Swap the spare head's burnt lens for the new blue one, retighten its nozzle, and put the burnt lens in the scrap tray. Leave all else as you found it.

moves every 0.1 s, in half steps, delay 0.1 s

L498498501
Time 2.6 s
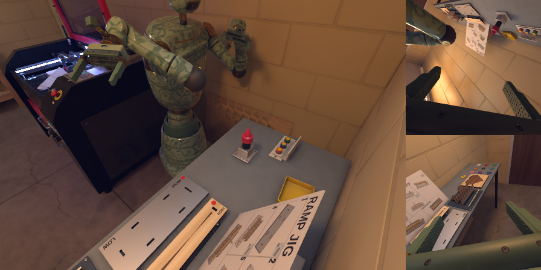C540 R419557381482537409402495518110e488578423 L534570494484514402595531489110e554631567

B501497500
R498500501 B504489500
L499500498 B508478500
B511467500
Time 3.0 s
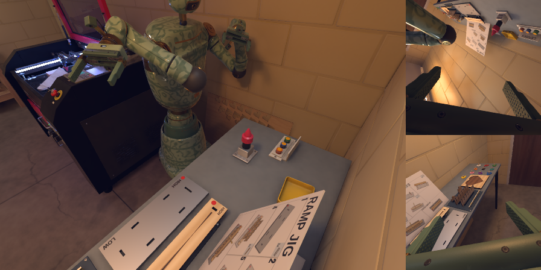C540 R419557378482536409402495518110e488578421 L534570492484514402594531489110e553631565

B514457500
B517449500
R499500498 B520443500
B521439499
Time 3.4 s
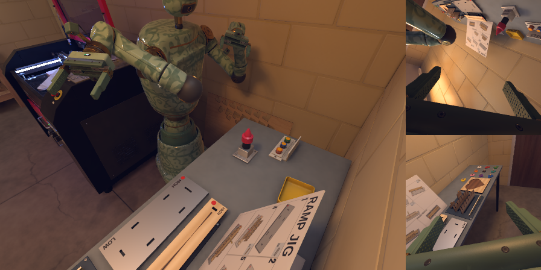C540 R414557358482537409402495518110e484578403 L530570471484514402595531489110e550631548

B521437499
B521437500
B521439500
B519444500
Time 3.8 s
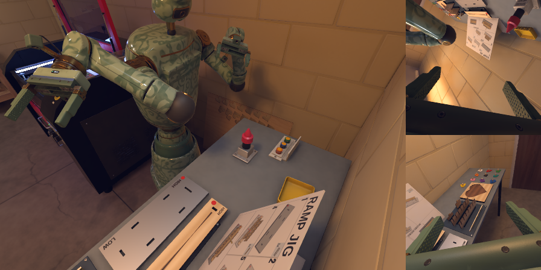C540 R408557330481537409402495518110e478578376 L524570443484514402595531489110e544631520

B517450500
B514458500
B511467499
B508478499
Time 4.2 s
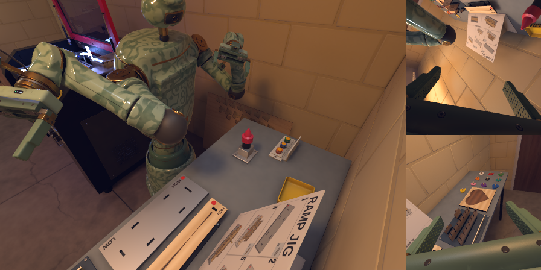C540 R404557309481537409402495518110e474578353 L520570422484515402594531489110e539631497

B504489500
hold
hold
hold
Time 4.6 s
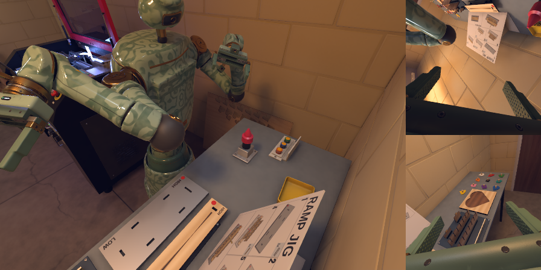C540 R403557305481537409402495518110e472578347 L519570418484514402594531489110e538631491

hold
hold
hold
R492488514499512494460 L501504497503502494460
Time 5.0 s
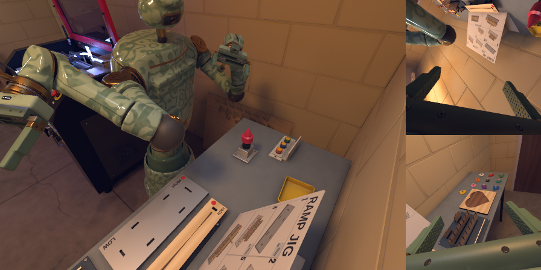C540 R403557305481537409402495518110e472578347 L519570418484514402594531489110e538631491

R482476529499526487460 L503510494507502484460
R475464553500540479460 L504514491509504476467
R473458578501552474460 L506518490514506471500
R474460596505558472500 L506520487516508468500
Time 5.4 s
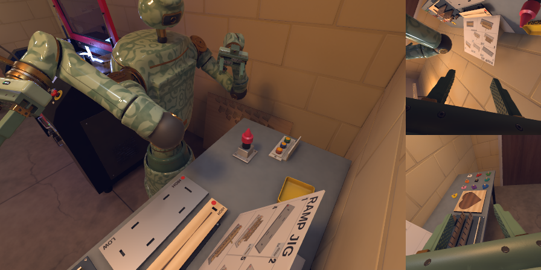C540 R399552313466540415408506539056e472576347 L519572416484522404597519488062e542628493

R480466606506562471500 L507522484516508468500
R486472612505564472500 L505522485516510468500
R492476618503566473500 L506522487518512467500
R499480618500566477500e500478504 L506522487516514468500
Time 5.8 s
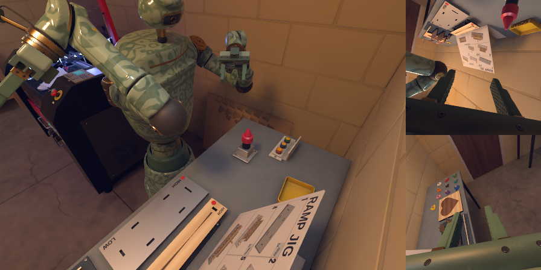C540 R396545333444550434433519572041e475568349 L521577413485535408599500484062e549620495

R504484620500566479500e498484501 L506522487516514468500
R512488618496566481500e498488501 L505520485517514469500
R520492615494568482500e494492497 L505520485517516469500
R527498611492568486500 L506520487517518469500
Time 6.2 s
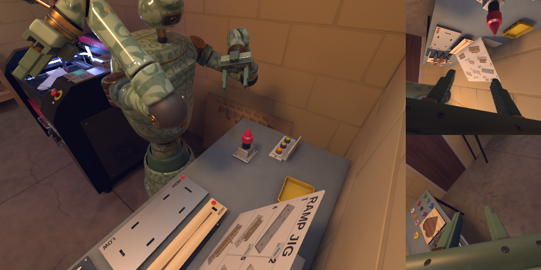C540 R397541361426560469483529594041e475564351 L523582409486552416593477471062e554610495

R535502605489568488500 L506520487516518472500
R541504599487568489500 L506520487516518472500
R547508593484568493500e481508483 L506520487516520472500e507464489
R553512585483566494500e476512479 L506520487516522472500e505464485
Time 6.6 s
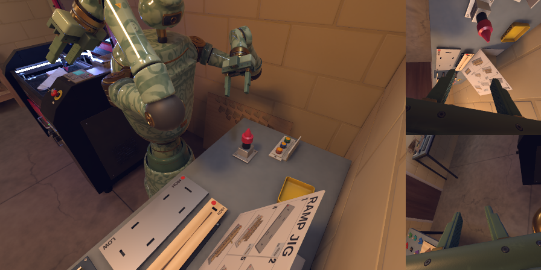C540 R405542383424565500532538587041e474564349 L524587406488565425581463455062e557601494

R560518576481566495500 L506520487517522474500
R564522567479566496500 L506520487518522476500
R568524558478566499500 L506518487517524477500
R574528548477566500500 L506518487517526477500
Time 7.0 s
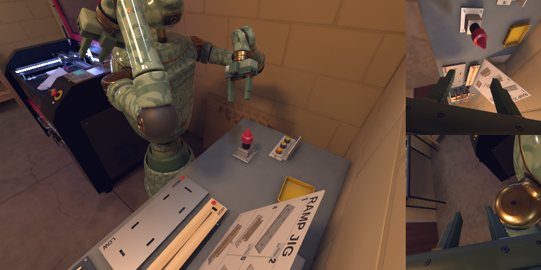C540 R418546399431568524568548556041e470567346 L526591403489576436564456437062e559593491

R578532538474566499500e472516479 L506518487518524478500
R581536529474566499500e470514480 L506518487518526478500
R584538518474564499500e466514478 L506518487518526478500
R585540507475564501500 L508518486519528480500
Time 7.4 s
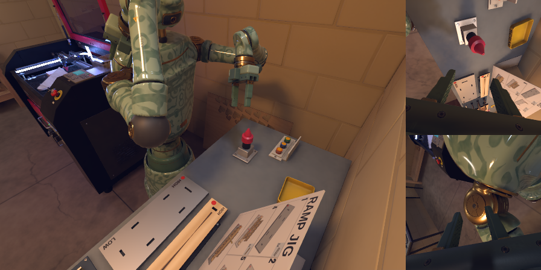C540 R435553407446574540583555509041e465571342 L528596400491585448543457421062e559585487

R587542498473564502500 L508516486520528482500
R586546490474566499500 L506516487519528485500
R587548482473566497500 L506514487519528485500
R585548472473564497500 L508514486519530485500
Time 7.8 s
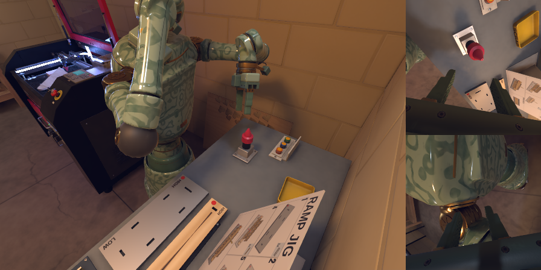C540 R454563406466582546575553460041e457574338 L530600397493593463520465409062e557577481

R585550463475564496500 L508514486519530485500
R586552453476566495500 L508514486518530487500
R583552448478564494500 L507512484519530489500
R580552438477564492500 L507510484520530491500
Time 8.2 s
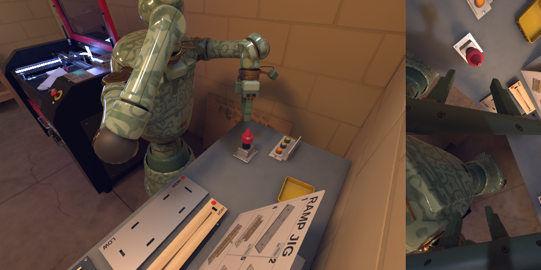C540 R473574397489590542547542422041e446574334 L532603394496597478496478403062e553569475

R577552430477566492500 L508510486520532491500
R573552423477566492500 L508508486518532492500
R566552418478564490500 L508508486518528494500
R559552410478564490500 L506504487514522496500
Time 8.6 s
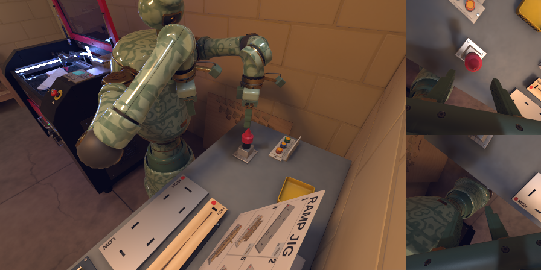C540 R489585382509596527506527404041e438575331 L534605391499600493473493404062e546563466

R552550406478562490500 L504502491510516497500
R543550402478560490500 L502500496505510497500
R532548399477558492500
R516544396478554494500 L498498501500500500500
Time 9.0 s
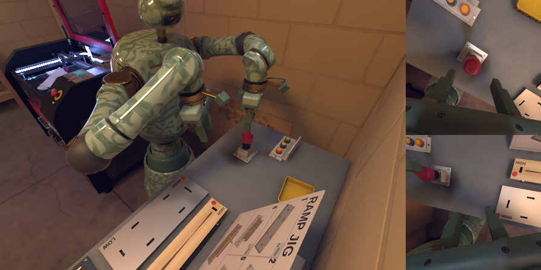C540 R499595364522597508469515406041e431578330 L535606389500600500463500407062e541560461

R507540399477550497500
R499530418481540499500
R494520441486528499500
R495510471491514501500
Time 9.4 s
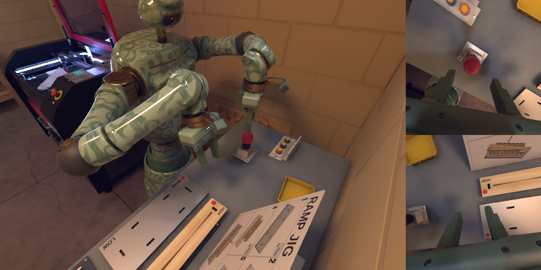C540 R501604342522596484436502423041e425580330 L535606389500600500463500407062e541560461

hold
hold
R498498501
hold
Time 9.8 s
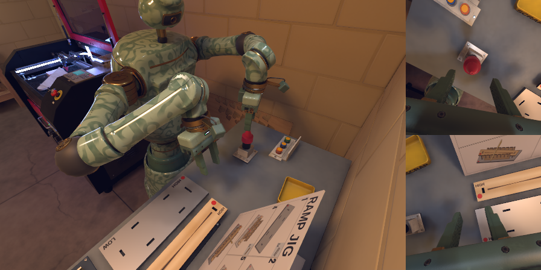C540 R501605339521596480433500426041e424580330 L535606389500600500463500407062e541560461

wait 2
R499498503 L498498501
hold
R498498501
R498498501
hold
L499510503500504500500
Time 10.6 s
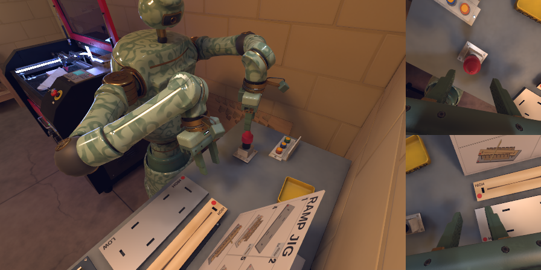C540 R500605339521596480433500426041e424580330 L534606389500600500463500407062e541560461

L500532504500512500500
L500556504500516500500e514540504
L502572503500518500500e515552505
L501570502500514500500
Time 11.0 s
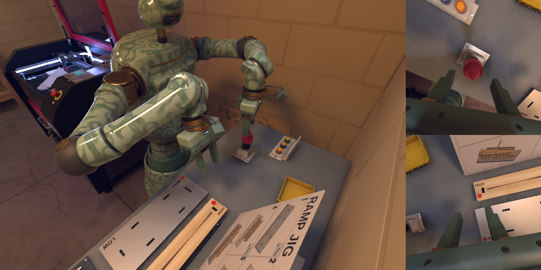C540 R500605340521596480433500426041e424580330 L534612390500600500456500410062e542564461

L499560503
L498540501
L500518500
hold
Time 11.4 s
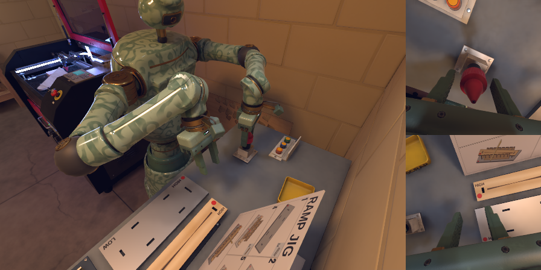C540 R500605340521596480433500426041e424580330 L535625390500600500451500413062e544572462

hold
hold
L498498501500500500460
L498498501500500500460
L498498501500500500460
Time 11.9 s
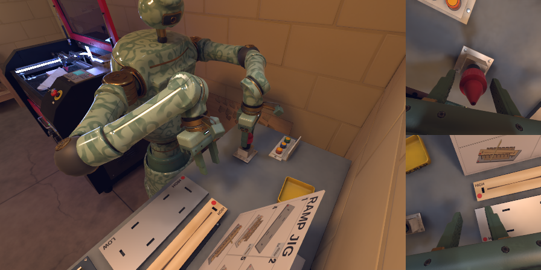C540 R500605340521596480433500426041e424580330 L535625390500600500451500413062e544573461

L498498501500500500490
L498498501500494500490
L498498501500484500490
L498498501500458500500
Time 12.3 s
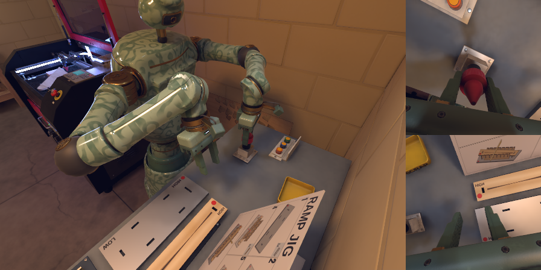C540 R500605340521596480433500426041e424580330 L535625390500600500452500412040e544573462

L498498501500422500500
L498498501500396500500e501520497
L498498501500390500500
L498498501500390500500
